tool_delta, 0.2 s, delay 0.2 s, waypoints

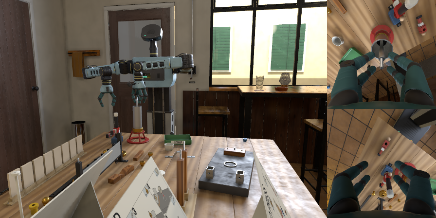R -386 279 1711, 0 100 0, 94 0 34, 55, tips 19 -36 131, 19 36 131, -19 36 131, -19 -35 131. L -160 248 1637, 0 100 0, -70 0 72, 27, tips 18 21 131, 19 -22 131, -19 -20 131, -19 20 131. Base. Camera 514, 0 18 98, 100 1 0

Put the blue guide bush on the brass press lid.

R497483515500500463514t500493500i500506500m500506500r500492500 L500500477500500500499t500500500i500500500m500500500r500501500 B500500499
